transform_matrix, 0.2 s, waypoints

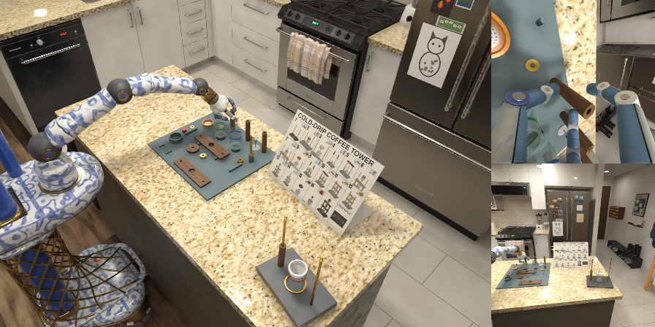R 822 -146 89, 58 -11 -81, 61 -60 51, 48, tips 0 -32 146, 28 16 146, -28 16 147. Base. Camera -104 -1304 1163, 48 55 -68, 75 -66 0
matrix: 0.541 0.612 0.577 0.822 0.792 -0.601 -0.105 -0.146 0.282 0.514 -0.810 0.089; gripper: 0.048; thumb: 0.000 -0.032 0.146; index: 0.028 0.016 0.146; middle: -0.028 0.016 0.147
base: 0.000 0.000 0.000

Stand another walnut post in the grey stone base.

matrix: 0.541 0.611 0.578 0.821 0.792 -0.601 -0.106 -0.147 0.283 0.515 -0.809 0.081; gripper: 0.039; thumb: 0.000 -0.027 0.146; index: 0.024 0.014 0.146; middle: -0.023 0.013 0.147
